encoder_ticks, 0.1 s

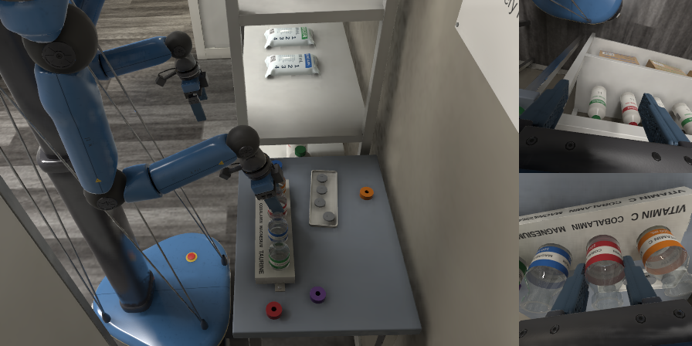R joints -12 -11 117 -4 -88 12, 430 -160 78, 32 -1 -95, 2 100 0, 47. L joints 7 -41 140 1 -91 -7, 222 229 93, 15 0 -99, 0 100 0, 94. Torso joints 833. Base. Camera 390 -888 962, 0 68 -73, 100 -5 -4
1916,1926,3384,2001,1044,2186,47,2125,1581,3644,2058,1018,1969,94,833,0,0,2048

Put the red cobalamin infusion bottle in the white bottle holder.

1916,1922,3376,2001,1057,2188,37,2126,1580,3644,2058,1018,1969,94,833,0,0,2048
